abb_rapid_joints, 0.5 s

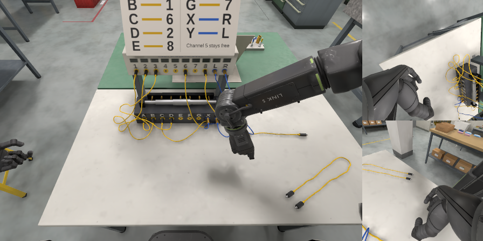R joints 108 26 -139 110 -80 74 68, 414 -220 162, 40 -32 -86, -91 -26 -32, 23, tips 13 15 90, 13 64 91, 5 37 63, -8 34 56, -18 33 50. L joints 77 104 -101 97 -41 62 -101, 360 440 237, 36 -92 -16, 0 -17 99, 23, tips 14 -15 91, 14 -64 92, 6 -37 62, -8 -34 55, -18 -33 50. Torso joints 863. Base. Head 0 53. Camera 127 2 676, 61 0 -80, 0 -100 0
T_ROB_R: MoveAbsJ [107.6,26.3,-138.7,110.0,-79.9,74.2,67.7], vmax, fine, tool0;
T_ROB_R: g_MoveTo 23.0;
T_ROB_R: Set_thumb [13.3,15.0,90.1];
T_ROB_R: Set_index [13.4,64.4,91.2];
T_ROB_R: Set_middle [5.4,36.8,62.6];
T_ROB_R: Set_ring [-8.3,33.5,55.8];
T_ROB_R: Set_little [-18.0,33.1,49.8];
T_ROB_L: MoveAbsJ [77.3,104.3,-101.1,97.1,-40.8,61.5,-101.0], vmax, fine, tool0;
T_ROB_L: g_MoveTo 23.2;
T_ROB_L: Set_thumb [13.6,-14.5,90.7];
T_ROB_L: Set_index [13.5,-63.9,91.5];
T_ROB_L: Set_middle [5.5,-36.7,62.2];
T_ROB_L: Set_ring [-8.4,-34.1,55.1];
T_ROB_L: Set_little [-18.0,-33.1,50.1];
Set_torso [863.4];
Set_base [0.0,0.0,0.0];
Set_head [-0.1,52.6];

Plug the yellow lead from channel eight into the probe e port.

T_ROB_R: MoveAbsJ [107.5,26.8,-138.9,109.8,-80.1,74.1,67.1], vmax, fine, tool0;
T_ROB_R: g_MoveTo 23.2;
T_ROB_R: Set_thumb [13.0,14.8,90.1];
T_ROB_R: Set_index [13.4,64.4,91.6];
T_ROB_R: Set_middle [5.4,37.1,61.8];
T_ROB_R: Set_little [-17.5,33.2,49.0];
T_ROB_L: MoveAbsJ [77.3,104.3,-100.8,97.9,-41.4,61.1,-100.1], vmax, fine, tool0;
T_ROB_L: g_MoveTo 23.7;
T_ROB_L: Set_thumb [13.2,-13.7,91.4];
T_ROB_L: Set_index [13.5,-64.3,91.5];
T_ROB_L: Set_middle [5.5,-36.7,62.3];
T_ROB_L: Set_ring [-8.6,-34.2,54.3];
T_ROB_L: Set_little [-17.8,-33.1,49.6];
Set_base [27.1,-54.2,0.0];
